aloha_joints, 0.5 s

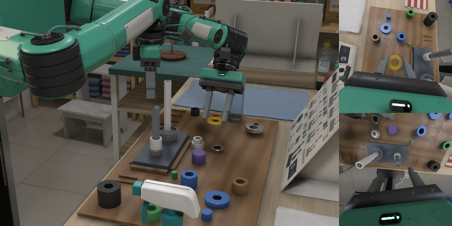R joints 91 27 -82 111 -86 97 69, 498 -50 220, 0 1 -100, 27 -96 0, 70. L joints 78 23 -78 80 101 -68 136, 660 -21 151, -5 -57 -82, -100 9 -1, 40. Torso joints 692. Base. Camera 860 -1105 619, -26 88 -39, 96 29 1
[1.354, 0.405, -1.357, 1.398, 1.755, -1.191, 2.375, 0.36, 1.591, 0.473, -1.437, 1.939, -1.508, 1.692, 1.197, 0.64, 0.692, 0.000, 0.000, 0.000]

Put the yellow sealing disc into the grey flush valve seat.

[1.431, 0.631, -1.286, 1.808, 1.854, -1.286, 2.520, 0.27, 1.480, 0.837, -1.472, 2.127, -1.608, 1.627, 1.011, 0.64, 0.692, 0.000, 0.000, 0.000]
